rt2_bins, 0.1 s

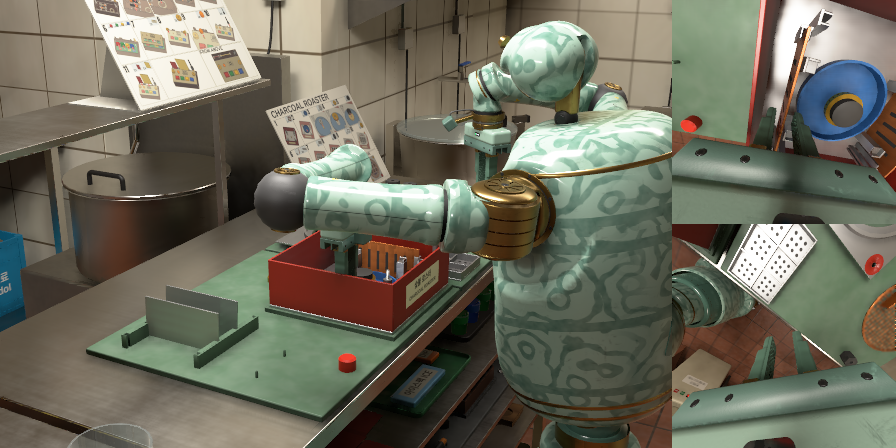R 380 -297 1037, 0 -1 -100, 87 -49 0, 25. L 436 132 944, -1 0 -100, 13 -99 0, 24. Base. Camera -457 1361 1567, 57 -76 -32, -80 -60 -1

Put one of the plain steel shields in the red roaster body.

0 128 128 128 128 128 128 197 128 128 132 128 128 128 198 128 128 128
